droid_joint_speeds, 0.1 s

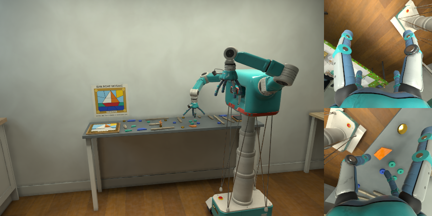R joints 39 79 -63 123 71 -72 150, 331 -367 119, -1 -1 -100, -9 -100 1, 47, tips 0 -30 124, 96 0 108, 0 30 123, -96 0 108. L joints 92 92 -62 99 -68 110 -57, 389 428 485, 0 0 -100, 0 -100 0, 126, tips 0 73 123, 73 0 123, 0 -73 123, -73 0 123. Torso joints 551. Base. Camera 947 1576 738, -16 -95 -26, -99 17 -2

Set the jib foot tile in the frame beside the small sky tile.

[0.01, -0.02, 0.00, -0.04, 0.01, -0.01, -0.02, 0.63, 0.000, 0.000, 0.000, 0.000, 0.000, 0.000, 0.000, 0.000, 0.000, 0.000, 0.000, 0.000, 0.00, -0.03, -0.01, -0.04, -0.02, 0.00, -0.01, 0.00, 0.000, 0.000, 0.000, 0.000, 0.000, 0.000, 0.000, 0.000, 0.000, 0.000, 0.000, 0.000, 0.000, -0.073, 0.000, 0.00]
